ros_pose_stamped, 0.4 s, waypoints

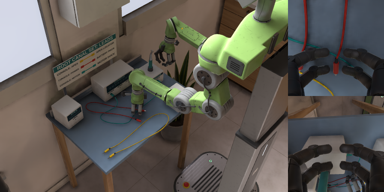R 571 -74 110, 1 26 -97, -100 3 0, 12, tips 18 -14 131, 18 14 131, -18 14 131, -18 -14 130. L 478 225 8, -1 0 -100, 61 -79 0, 22, tips 18 19 131, 18 -19 130, -18 -19 131, -18 19 130. Base. Camera -427 1088 1445, 48 -49 -73, -71 -71 0
right_pose: {position: {x: 0.5709, y: -0.0738, z: 0.1102}, orientation: {x: -0.690, y: 0.712, z: 0.091, w: 0.093}}
right_gripper: {position: 0.0120}
right_thumb: {thumb_x: 0.0182, thumb_y: -0.0139, thumb_z: 0.1306}
right_index: {index_x: 0.0184, index_y: 0.0141, index_z: 0.1307}
right_middle: {middle_x: -0.0184, middle_y: 0.0142, middle_z: 0.1310}
right_ring: {ring_x: -0.0184, ring_y: -0.0142, ring_z: 0.1305}
left_pose: {position: {x: 0.4784, y: 0.2254, z: 0.0082}, orientation: {x: -0.946, y: -0.323, z: 0.003, w: 0.001}}
left_gripper: {position: 0.0222}
left_thumb: {thumb_x: 0.0183, thumb_y: 0.0191, thumb_z: 0.1307}
left_index: {index_x: 0.0184, index_y: -0.0191, index_z: 0.1305}
left_middle: {middle_x: -0.0184, middle_y: -0.0188, middle_z: 0.1306}
left_ring: {ring_x: -0.0184, ring_y: 0.0193, ring_z: 0.1305}
base: {forward: 0.0000, left: 0.0000, turn_left: 0.000}

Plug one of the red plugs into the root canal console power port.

right_pose: {position: {x: 0.5710, y: -0.0738, z: 0.1100}, orientation: {x: -0.690, y: 0.712, z: 0.091, w: 0.093}}
right_gripper: {position: 0.0123}
right_thumb: {thumb_x: 0.0182, thumb_y: -0.0140, thumb_z: 0.1306}
right_index: {index_x: 0.0184, index_y: 0.0143, index_z: 0.1308}
right_middle: {middle_x: -0.0184, middle_y: 0.0149, middle_z: 0.1317}
right_ring: {ring_x: -0.0184, ring_y: -0.0144, ring_z: 0.1311}
left_pose: {position: {x: 0.4780, y: 0.2247, z: -0.0044}, orientation: {x: -0.945, y: -0.327, z: 0.004, w: 0.001}}
left_gripper: {position: 0.0175}
left_thumb: {thumb_x: 0.0183, thumb_y: 0.0180, thumb_z: 0.1302}
left_index: {index_x: 0.0184, index_y: -0.0180, index_z: 0.1306}
left_middle: {middle_x: -0.0184, middle_y: -0.0176, middle_z: 0.1307}
left_ring: {ring_x: -0.0184, ring_y: 0.0181, ring_z: 0.1306}
base: {forward: 0.0001, left: 0.0000, turn_left: 0.000}
